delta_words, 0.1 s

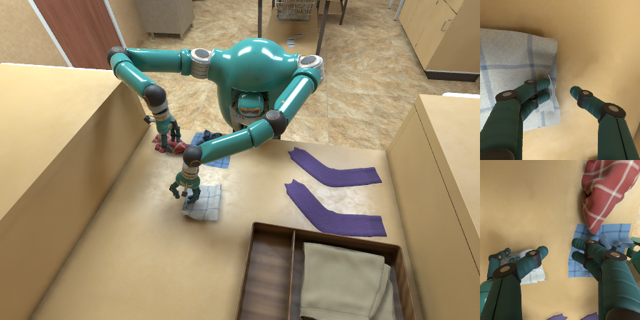R -309 725 703, 0 100 0, 21 0 98, 36, tips 0 -27 146, 12 26 147, -12 26 147. L -264 847 524, -34 94 -9, -94 -32 12, 31, tips 0 24 145, 12 -23 147, -12 -23 147. Base. Camera 878, -4 77 64, 100 5 0

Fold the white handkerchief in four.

R right 0 open 1t500500500i500499500m500500500 L left 4 up 2 tipnear 1 tipleft 1 open 4t500502500i500498500m500498500 B500500500
